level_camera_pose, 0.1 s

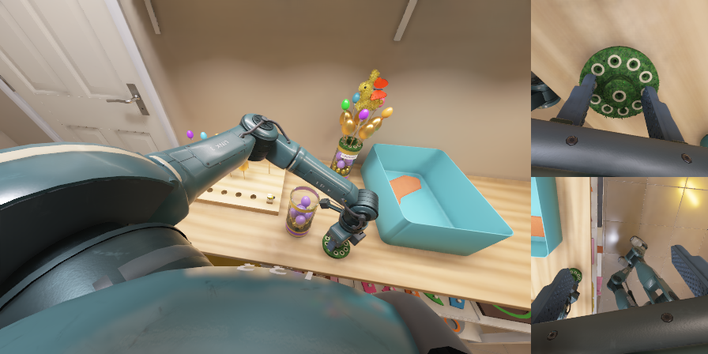R 530 115 -5, 0 100 -1, 15 -1 -99, 110. L 233 558 247, 0 100 1, 85 0 53, 52. Base. Head 37 46. Camera 600, 0 72 70, 100 0 0
R633529249500600499515499401110 L558639312500600501585500553052 B500500500 E500500

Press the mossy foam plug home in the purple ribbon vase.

L558640312500600501584500553049
